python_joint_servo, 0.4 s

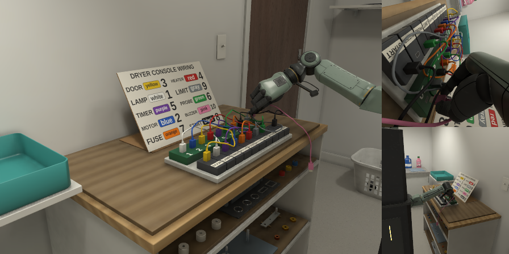R joints 94 12 101 45 -77 -100, 182 -587 948, 6 -64 -76, 99 -3 10, 4, tips 19 41 149, 21 72 151, 8 55 75, -14 52 66. Torso joints 697. Base. Camera 1205 -25 1267, -72 -62 -32, -65 76 0
arm.servo_j([1.648, 0.212, 1.770, 0.777, -1.344, -1.743])
arm.gripper.move(0.004)
arm.move_thumb(0.019, 0.041, 0.149)
arm.move_index(0.021, 0.072, 0.151)
arm.move_middle(0.008, 0.055, 0.075)
arm.move_ring(-0.014, 0.052, 0.066)
torso.move(0.697)
base.move(0.000, 0.000, 0.000)

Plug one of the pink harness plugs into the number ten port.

arm.servo_j([1.640, 0.198, 1.764, 0.763, -1.320, -1.777])
arm.gripper.move(0.000)
arm.move_thumb(0.021, 0.057, 0.143)
arm.move_index(0.024, 0.055, 0.145)
arm.move_middle(0.008, 0.055, 0.076)
arm.move_ring(-0.014, 0.053, 0.066)
